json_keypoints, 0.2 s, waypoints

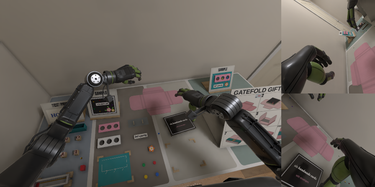R 403 -262 936, 14 -3 -99, 96 23 13, 96, tips 15 -25 116, 21 118 117, 4 119 118, -13 119 114, -28 116 94. L 576 -43 981, 44 -47 -77, -8 83 -55, 20, tips 15 -30 124, 21 -64 125, 4 -65 125, -12 -65 121, -27 -67 109. Base. Head -7 49. Camera 100 -11 1424, 65 -8 -76, -12 -99 0
{"right": {"points": [386.6, -259.4, 1054.7, 347.6, -275.9, 928.3, 459.4, -249.0, 943.5], "thumb": [15.1, -24.6, 116.3], "index": [20.9, 118.4, 116.9], "middle": [3.9, 118.6, 118.1], "ring": [-12.6, 119.1, 113.9], "little": [-27.9, 115.8, 93.5]}, "left": {"points": [523.3, 13.3, 1073.0, 574.1, -25.9, 969.6, 577.4, -59.2, 991.6], "thumb": [14.9, -29.5, 124.3], "index": [21.1, -64.5, 125.4], "middle": [4.3, -64.7, 125.1], "ring": [-12.3, -64.8, 121.5], "little": [-27.5, -67.1, 109.0]}, "base": [0.0, 0.0, 0.000], "head": [-0.122, 0.859]}

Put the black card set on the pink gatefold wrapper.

{"right": {"points": [384.5, -266.6, 1016.1, 330.6, -271.4, 894.3, 444.7, -250.9, 898.2], "thumb": [15.1, -24.6, 116.5], "index": [20.9, 118.4, 117.0], "middle": [3.9, 119.3, 117.8], "little": [-27.8, 115.8, 93.6]}, "left": {"points": [528.7, 8.5, 1073.0, 580.7, -30.1, 969.9, 583.4, -63.7, 991.7], "thumb": [14.8, -28.9, 124.4], "index": [21.0, -64.2, 125.7], "middle": [4.3, -64.6, 125.1], "ring": [-12.3, -64.5, 121.5], "little": [-27.3, -67.1, 109.0]}, "base": [0.2, -0.1, 0.000]}
